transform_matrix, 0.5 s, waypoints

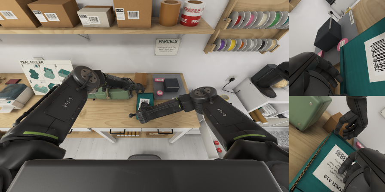R 457 10 939, 11 0 -99, 99 -7 11, 21, tips 14 16 91, 14 63 92, 5 37 63, -8 34 56, -18 33 51. L 612 35 950, 16 -1 -99, -42 90 -7, 20, tips 13 -23 104, 18 -56 105, 3 -55 105, -11 -56 103, -23 -58 92. Base. Head 0 54. Camera 125 1 1585, 58 0 -81, 0 -100 0
right matrix: 0.074 0.992 0.106 0.457 0.997 -0.073 -0.005 0.010 0.003 0.106 -0.994 0.939; gripper: 0.021; thumb: 0.014 0.016 0.091; index: 0.014 0.063 0.092; middle: 0.005 0.037 0.063; ring: -0.008 0.034 0.056; little: -0.018 0.033 0.051
left matrix: -0.893 -0.422 0.159 0.612 -0.428 0.904 -0.005 0.035 -0.142 -0.073 -0.987 0.950; gripper: 0.020; thumb: 0.013 -0.023 0.104; index: 0.018 -0.056 0.105; middle: 0.003 -0.055 0.105; ring: -0.011 -0.056 0.103; little: -0.023 -0.058 0.092
base: 0.000 0.000 0.000
head: 0.002 0.950

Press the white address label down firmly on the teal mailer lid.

right matrix: 0.070 0.992 0.105 0.461 0.998 -0.071 -0.003 0.009 0.004 0.105 -0.994 0.934; gripper: 0.022; thumb: 0.014 0.015 0.091; ring: -0.008 0.034 0.055
left matrix: -0.893 -0.423 0.155 0.612 -0.428 0.904 0.000 0.034 -0.140 -0.067 -0.988 0.945; gripper: 0.024; thumb: 0.013 -0.023 0.105; index: 0.018 -0.062 0.107; middle: 0.004 -0.055 0.105
